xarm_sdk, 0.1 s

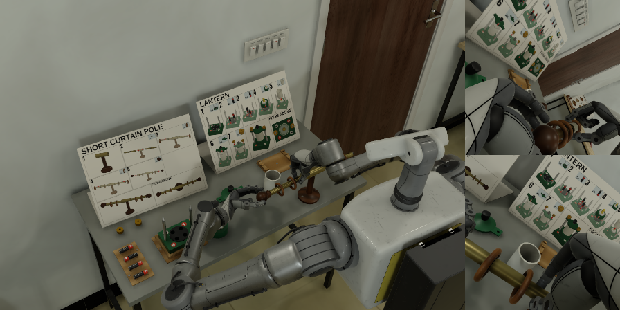R 536 -40 134, 0 0 -100, 100 10 0, 4, tips 16 36 134, 18 64 135, 7 49 68, -11 46 60. L 522 123 128, -36 -93 8, -91 37 21, 46, tips 13 -20 134, 26 -81 135, 7 -81 135, -11 -43 71. Base. Camera -489 763 1441, 65 -34 -68, -45 -89 1
right.set_servo_cartesian([536.4, -39.7, 134.5, -179.9, -0.1, 95.6])
right.set_gripper_position(35)
right.move_thumb(16.2, 36.0, 133.9)
right.move_index(17.5, 64.0, 135.2)
right.move_middle(7.3, 48.8, 67.5)
right.move_ring(-10.8, 46.3, 60.0)
left.set_servo_cartesian([522.4, 123.4, 128.0, 69.6, -77.0, -1.2])
left.set_gripper_position(374)
left.move_thumb(13.5, -19.5, 134.2)
left.move_index(25.8, -81.4, 135.1)
left.move_middle(6.8, -81.4, 134.9)
left.move_ring(-10.7, -43.1, 71.4)
base.move(0.0, 0.0, 0.0)

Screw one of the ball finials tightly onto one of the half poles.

right.set_servo_cartesian([536.8, -41.1, 134.6, -179.9, -0.1, 95.6])
right.set_gripper_position(0)
right.move_thumb(22.2, 68.9, 119.9)
right.move_index(22.9, 32.9, 120.1)
right.move_middle(7.2, 48.6, 68.1)
right.move_ring(-10.7, 46.1, 60.3)
left.set_servo_cartesian([522.4, 123.4, 126.4, 65.4, -48.6, 2.1])
left.set_gripper_position(377)
left.move_thumb(13.2, -19.6, 134.2)
left.move_index(25.8, -80.8, 135.0)
left.move_ring(-10.7, -43.2, 71.5)
